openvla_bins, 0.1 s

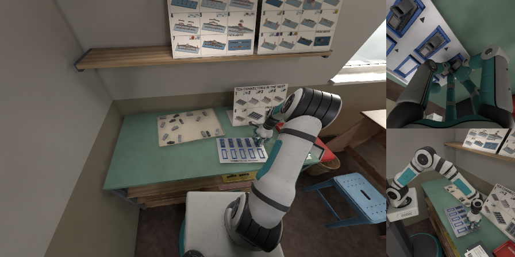R 462 90 916, -3 68 73, 100 3 1, 12, tips 0 -15 147, 25 -8 108, 8 10 146, -7 11 147, -25 -9 108. Base. Camera 794, 0 -64 -77

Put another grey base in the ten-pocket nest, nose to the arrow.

128 128 128 128 128 128 0 128 128 128 128 128 128 128 128 128 128 128 128 128 128 128 128 128 128
